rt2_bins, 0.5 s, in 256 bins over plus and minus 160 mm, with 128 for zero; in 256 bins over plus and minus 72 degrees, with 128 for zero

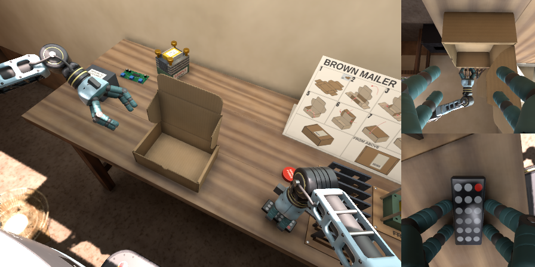R 463 -363 860, 0 0 -100, -95 31 0, 38, tips 18 -26 131, 19 27 131, -19 27 132, -19 -27 132. L 473 169 1002, -1 -82 -57, 100 -1 0, 67, tips 19 42 131, 19 -42 131, -19 -42 131, -19 42 131. Base. Camera 172 -205 1512, 55 22 -81, 43 -90 5

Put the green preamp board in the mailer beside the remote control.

0 128 128 126 128 128 128 210 128 134 125 128 117 123 128 118 123 128 138 123 128 128 128 128 128 128 100 128 128 128 128 128 128 128 128 128 128 128 128 128 128 128
